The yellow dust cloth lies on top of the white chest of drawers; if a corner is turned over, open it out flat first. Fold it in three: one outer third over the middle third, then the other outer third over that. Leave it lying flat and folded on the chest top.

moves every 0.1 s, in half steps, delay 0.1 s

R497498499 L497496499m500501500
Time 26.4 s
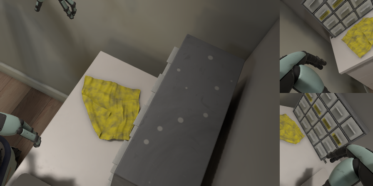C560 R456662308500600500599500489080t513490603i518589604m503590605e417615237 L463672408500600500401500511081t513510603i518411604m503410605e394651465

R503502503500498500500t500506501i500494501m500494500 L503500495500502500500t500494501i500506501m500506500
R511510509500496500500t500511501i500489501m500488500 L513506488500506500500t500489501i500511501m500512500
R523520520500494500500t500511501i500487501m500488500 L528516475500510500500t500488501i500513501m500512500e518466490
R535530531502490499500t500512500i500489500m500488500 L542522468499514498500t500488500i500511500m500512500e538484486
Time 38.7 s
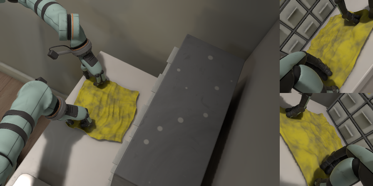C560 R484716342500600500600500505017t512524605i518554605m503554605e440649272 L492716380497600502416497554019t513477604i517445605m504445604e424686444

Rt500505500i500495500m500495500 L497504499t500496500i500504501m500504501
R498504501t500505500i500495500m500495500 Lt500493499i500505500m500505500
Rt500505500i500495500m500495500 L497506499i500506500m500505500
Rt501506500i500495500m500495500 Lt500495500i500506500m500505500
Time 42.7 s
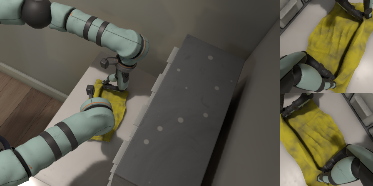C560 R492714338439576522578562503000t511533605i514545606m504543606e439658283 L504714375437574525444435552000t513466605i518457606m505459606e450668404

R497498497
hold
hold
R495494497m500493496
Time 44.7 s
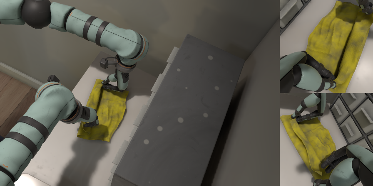C560 R486706338481598505597519513024t513521604i517558605m503558605e439646266 L504714375437574525444435552000t513466605i518457606m505459606e450668404

R479492500495488472500
R484494501496490480500 L496496499
R487496500496494489500
R492496500498496494500
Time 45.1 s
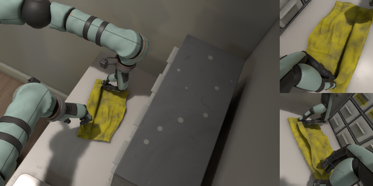C560 R483706339498600501598501521024t513521604i517558605m503558605e438643264 L503714375437574525444435552000t513466605i518457606m505459606e450668404

hold
hold
R510498497500498500500
R520502496500496500500
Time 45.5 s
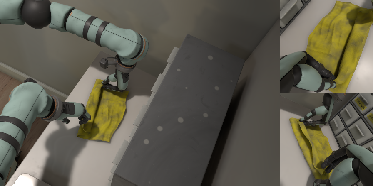C560 R483706339500600500598500522024t513521604i517558605m503558605e438643264 L504714375437574525444435552000t513466605i518457606m505459606e450668404

R520514498500496500500
R516524499500496500500
R510522497
R503516497
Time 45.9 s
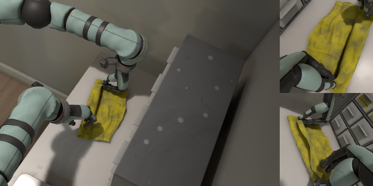C560 R488710338500600500597500525024t513521604i517558605m503558605e439647264 L504714375437574525444435552000t513466605i518457606m505459606e450668404

R497508499
hold
hold
hold
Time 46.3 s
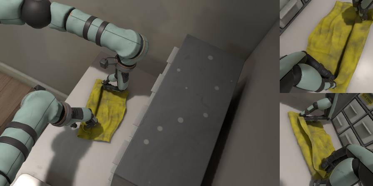C560 R488712338500600500597500525024t513521604i517558605m503558605e439648264 L504714375437574525444435552000t513466605i518457606m505459606e450668405

hold
R501502497t500503500i500498500m500497500
R505506496t500505500i500496500m500495500
R505506496t500505500m500495500
R503502497t500504500i500496500m500495500
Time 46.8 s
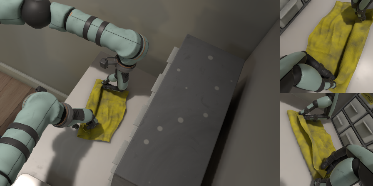C560 R489713338500600500597500525017t513525604i517555605m503554605e439649265 L504714375437574525444435552000t513466605i518457606m505459606e450668404

R501500497t500504500i500496500m500495500
Rt500504500i500496500m500495500
Rt500504500i500496500m500495500
Rt500504500i500496500m500495500
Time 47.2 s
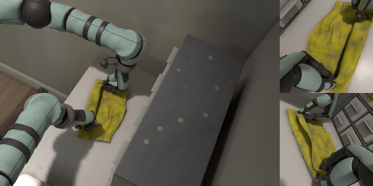C560 R489714338500600500597500525007t513529604i517550605m503548605e439649265 L504714375437574525444435552000t513466605i518457606m505459606e450668404

Rt500504500i500496500m500495500
Rt500504500i500495500m500494500
Rt500504500i500495500m500494500
R496494499t500504500i500495500m500494500
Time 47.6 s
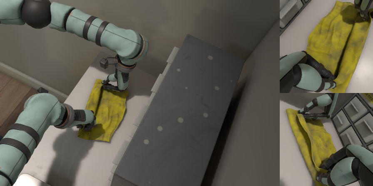C560 R489714338500600500597500525000t513533605i518546606m503542606e439649265 L504714375437574525444435552000t513466605i518457606m505459606e450668404

R492486500499500496500t500506500i500494499m500496499
R486476502498500494500i500493499
R477466507497500490500t500507498i500496498m501497498
R469464510496500487500t500513495i499491497m501495497
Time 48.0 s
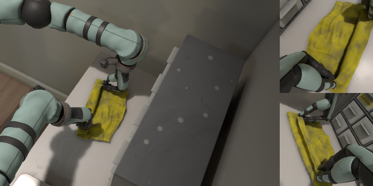C560 R487709339504600499597496525000t513533606i518544606m503540606e439646265 L504714375437574525444435552000t513466605i518457606m505459606e450668404

R460472513495500485500t501519492i498488495m501493496
R454484514493500485500t501522491i498487494m501493496
R462490512494500489500
R475492508498500492500
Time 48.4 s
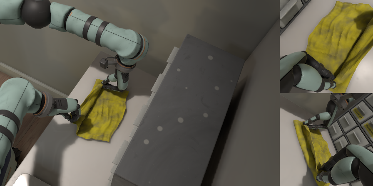C560 R478705342516599495596486526000t514534605i519543606m505539606e438640268 L503714375437574524444435552000t513466605i518457606m505459606e450668404

R486494502
R494496500
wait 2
Lt502480492
L497494499t501487495i499508497m499501498
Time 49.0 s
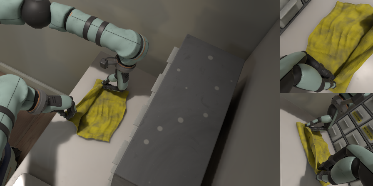C560 R477705342516599495596486526000t514534605i520543606m506539606e438639269 L503714375437574524444435552000t513466605i518457606m505459606e450668404

L497490499t500502498i500494500m499490500
L497488499t500512499i499488500m499486500
L497488499t501513499i499484500m500488499
L497486499t501512500m500491500
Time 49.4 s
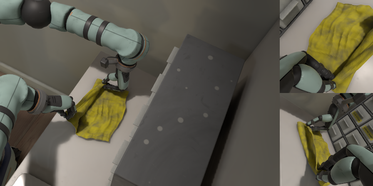C560 R477705342516599494596486526000t514534605i520543606m506539606e438639269 L504713375437574524444435552014t513475604i518448606m503447605e451667404

L497484499498500494500t500505500i500493499
L496482501496502487500i500498499
L493478504491502478500
L489474506487502473500t500499500i500501500
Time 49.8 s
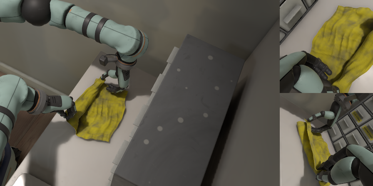C560 R477705342516599495596486526000t514534605i520543606m506539606e438639269 L504710375443579523440441554025t513480604i518442605m503443605e449668411

L487480506485506471500
L485486507485510471500
L485490507485512471500
L485492507483512472500
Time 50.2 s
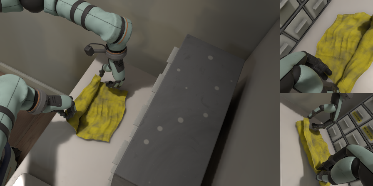C560 R477705342516599494596486526000t514534605i520543606m506539606e438639269 L503707377464592516432462563024t513479604i518443605m503442605e442673426

L485492507483512472500e466536540
L485492507485512471500e467538534
L485492505485512473500
L487492504486512475500
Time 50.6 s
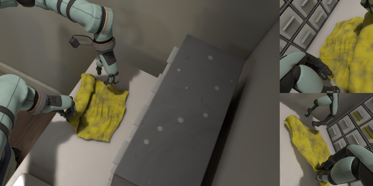C560 R477705342516599495596486526000t514534605i520543606m506539606e438639269 L501706378487599507433486573024t513479604i518443605m503442605e434680435

L490494503490508480500
L492496502494504487500
L494496502496502495500
L497496499499502498500
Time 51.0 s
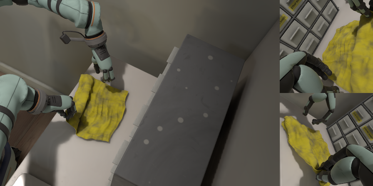C560 R477705342516599494596486526000t514534605i520543606m506539606e438639269 L499706379500600500436500577024t513479604i518443605m503442605e430683439

hold
L497498499500500500500
hold
L496496499
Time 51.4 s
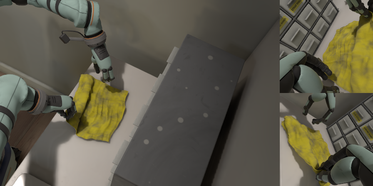C560 R477705342516599494596486526000t514534605i520543606m506539606e438639269 L499706379500600500436500577024t513479604i518443605m503442605e430683439

L489496499500496500500
L480498498500492500500
L468498499500486500500
L461498502501482502500
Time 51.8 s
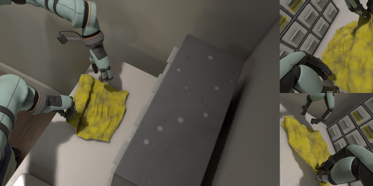C560 R477705342516599494596486526000t514534605i520543606m506539606e438639269 L497706379500600500433500574024t513479604i518443605m503442605e427683442

L454498502501480502500
L453500502500478500500
L454508502500480500500
L463518501501484502500
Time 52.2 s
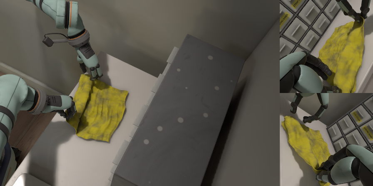C560 R477705342516599494596486526000t514534605i520543606m506539606e438639269 L486708380500600500421500561024t513479604i518443605m503442605e421682448

L477530499
L487538498
L493534498
L497522499
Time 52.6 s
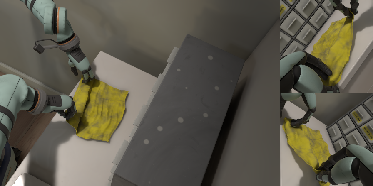C560 R477705342516599494596486526000t514534605i520543606m506539606e438639269 L483715380499600500419499558024t513479604i518443605m503442605e418686449

L497508499
hold
Li500499500
hold
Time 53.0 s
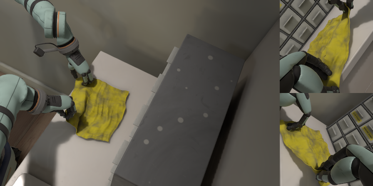C560 R477705342516599494596486526000t514534605i520543606m506539606e438639269 L483716380499600500419499558023t513479604i518443605m504443605e417686449

Lt500503500i500496500m500496500
L496500501500498500500t500509500i500489500m500489500
L494500502499498498500t500508500i500488500m500487500
L492502502499500496500i500488500m500489500
L491502505496500493500m500493500
